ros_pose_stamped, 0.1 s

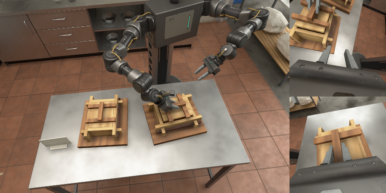R 621 -278 952, 12 71 -70, 99 -17 0, 24. L 513 -64 1001, -12 -69 -71, -99 17 1, 44. Base. Camera 1114 -653 1849, -56 21 -80, 40 92 -3
right_pose: {position: {x: 0.6205, y: -0.2785, z: 0.9522}, orientation: {x: -0.705, y: -0.593, z: -0.298, w: 0.249}}
right_gripper: {position: 0.0237}
left_pose: {position: {x: 0.5125, y: -0.0641, z: 1.0008}, orientation: {x: 0.597, y: -0.706, z: 0.243, w: 0.293}}
left_gripper: {position: 0.0440}
base: {forward: 0.0000, left: 0.0000, turn_left: 0.000}

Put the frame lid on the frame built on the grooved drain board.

right_pose: {position: {x: 0.6203, y: -0.2802, z: 0.9504}, orientation: {x: -0.705, y: -0.593, z: -0.299, w: 0.249}}
right_gripper: {position: 0.0003}
left_pose: {position: {x: 0.5121, y: -0.0643, z: 1.0010}, orientation: {x: 0.597, y: -0.706, z: 0.243, w: 0.293}}
